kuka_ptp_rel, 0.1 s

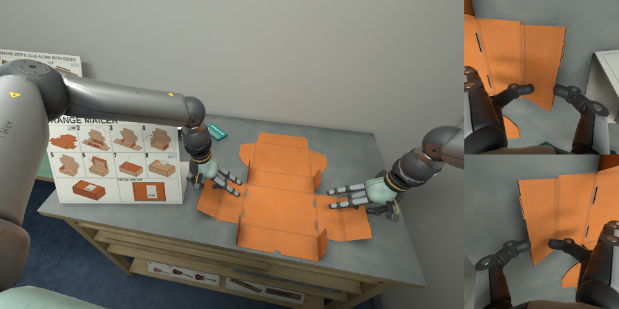R joints 95 44 -120 84 -56 14 39, 571 -285 51, -1 19 -98, -5 98 19, 26, tips 0 -26 132, 23 100 132, 0 17 131, -23 103 129. L joints 95 35 -120 93 -59 6 61, 545 198 46, -1 -9 -100, -5 99 -9, 29, tips 0 27 133, 23 -101 131, 0 -19 132, -23 -101 131. Torso joints 808. Base. Camera 132 18 685, 66 16 -73, 24 -97 0

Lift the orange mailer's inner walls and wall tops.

R: PTP_REL {A1 -0.05, A2 -0.78, A3 0.73, A4 0.47, A5 -0.36, A6 -0.27, A7 1.19}
R: GRIP(14.0)
R: SET_thumb({thumb_x 0.0, thumb_y 1.2, thumb_z -0.6})
L: PTP_REL {A1 -0.15, A2 -0.32, A3 0.95, A4 0.20, A5 0.32, A6 0.20, A7 0.58}
L: GRIP(15.1)
L: SET_thumb({thumb_x 0.0, thumb_y -1.3, thumb_z -1.0})
